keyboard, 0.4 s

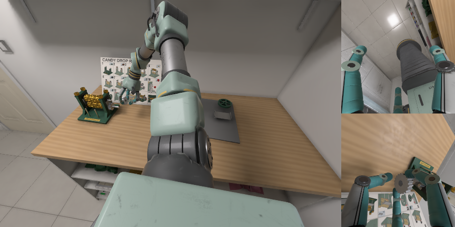R -247 452 602, -41 90 -14, -89 -37 27, 38, tips 0 -23 144, 26 10 146, -28 11 146. L -423 151 -23, 0 100 0, 18 0 98, 142, tips 0 82 147, 71 -41 147, -71 -41 147. Base. Head -80 42. Camera 584, 0 67 74, 100 0 0

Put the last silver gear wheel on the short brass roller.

R> a37 r18 w10 i1 e2 j6 x15
